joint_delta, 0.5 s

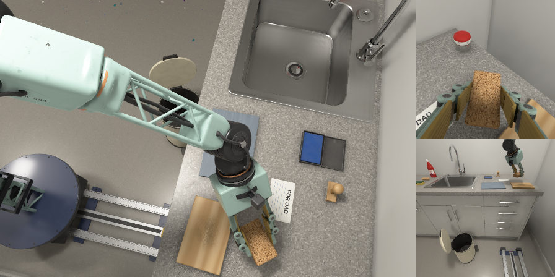R joints -13 58 80 -65 40 115, 1076 34 1004, 43 -50 -75, -77 -64 -1, 61. Torso joints 242. Camera 947 -30 1894, -8 33 -94, 97 24 1

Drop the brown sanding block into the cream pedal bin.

R499479521515509490491
